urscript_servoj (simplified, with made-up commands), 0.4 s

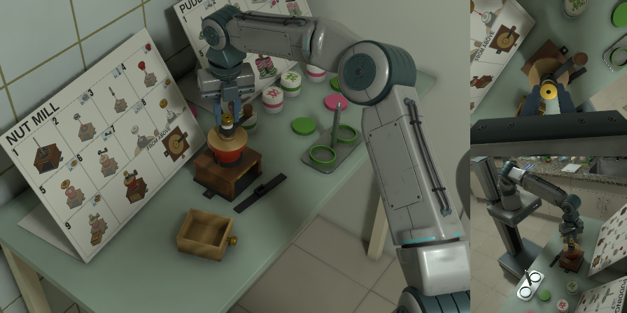R joints 32 52 40 65 -32 73 -145, 687 -134 188, 0 0 -100, -49 -87 0, 28. Torso joints 545. Camera -113 550 1095, 54 -47 -70, -67 -74 -1
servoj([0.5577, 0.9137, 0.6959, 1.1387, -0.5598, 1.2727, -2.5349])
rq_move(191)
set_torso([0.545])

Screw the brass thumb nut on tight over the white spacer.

servoj([0.4685, 0.8657, 0.4994, 1.1397, -0.3954, 1.2288, -1.6899])
rq_move(254)
